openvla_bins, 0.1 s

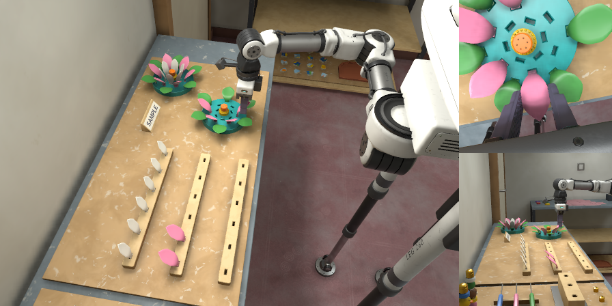R 47 -150 1134, -4 64 77, 16 -76 64, 33. Base. Camera 1652, 4 -64 -77

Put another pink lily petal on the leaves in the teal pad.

128 129 129 128 128 128 70 128 128 128
